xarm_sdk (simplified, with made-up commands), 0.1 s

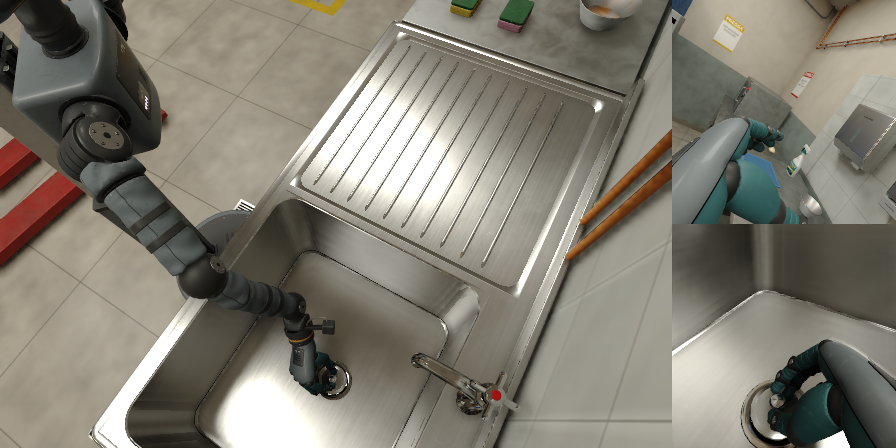R 316 -569 35, 43 -30 -85, -57 -82 0, 15, tips 14 30 124, 24 59 126, 7 59 125, -10 42 57, -22 41 52. L 433 241 699, 88 -44 -16, -47 -84 -28, 96, tips 15 12 123, 21 -106 124, 4 -106 125, -13 -107 122, -28 -104 102. Camera 403 -682 1107, 2 43 -90, 97 -24 -9
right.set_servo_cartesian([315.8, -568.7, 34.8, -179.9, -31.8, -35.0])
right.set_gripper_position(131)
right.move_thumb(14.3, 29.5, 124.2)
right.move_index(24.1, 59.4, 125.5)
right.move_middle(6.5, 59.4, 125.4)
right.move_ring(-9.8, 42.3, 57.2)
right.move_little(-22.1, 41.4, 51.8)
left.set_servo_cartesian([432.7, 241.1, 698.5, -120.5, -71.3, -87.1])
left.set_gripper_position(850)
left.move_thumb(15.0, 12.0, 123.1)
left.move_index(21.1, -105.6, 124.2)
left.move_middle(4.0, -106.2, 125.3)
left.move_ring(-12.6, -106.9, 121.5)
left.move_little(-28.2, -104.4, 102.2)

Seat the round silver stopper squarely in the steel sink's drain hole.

right.set_servo_cartesian([315.8, -568.5, 26.1, -179.9, -31.8, -35.0])
right.set_gripper_position(2)
right.move_thumb(16.3, 36.6, 122.2)
right.move_index(23.1, 54.4, 123.5)
right.move_middle(6.4, 57.1, 124.5)
right.move_ring(-9.9, 42.2, 57.2)
right.move_little(-21.8, 41.4, 51.9)
left.set_servo_cartesian([432.4, 241.1, 698.7, -120.4, -71.3, -87.3])
